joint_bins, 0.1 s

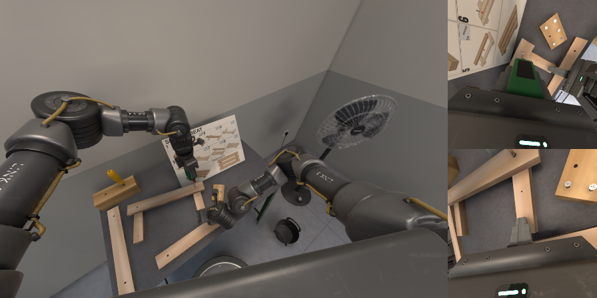R joints 60 10 -122 103 -9 -55 -46, 393 44 40, 43 44 -79, 26 -90 -36, 0. L joints 92 6 -114 85 -66 6 105, 527 71 190, -1 0 -100, -90 -44 1, 42. Torso joints 896. Base. Camera 123 -14 771, 66 -12 -74, -17 -98 0

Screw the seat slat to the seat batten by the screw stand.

128 128 128 128 128 128 128 0 128 128 128 128 128 128 128 74 128 128 128 128
